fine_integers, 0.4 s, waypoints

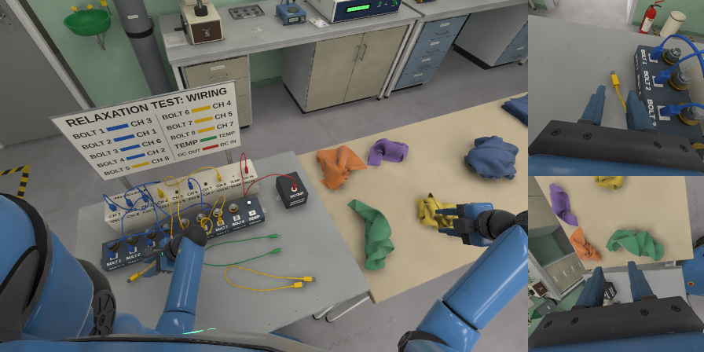R 527 -376 1125, 47 21 -86, -80 -31 -51, 40. L 252 447 907, -39 70 -60, 87 49 0, 36. Base. Head 15 54. Camera 101 18 1755, 57 15 -81, 25 -97 0
52670,-37606,112511,-22004,14866,-3827,3987,25237,44653,90705,-11530,-19711,-5744,3587,0,0,0,2542,9361

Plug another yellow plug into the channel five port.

52688,-37586,112507,-22006,14867,-3827,3987,22637,48986,87217,-11575,-20096,-5449,3287,-5,-10,-1,2540,9361
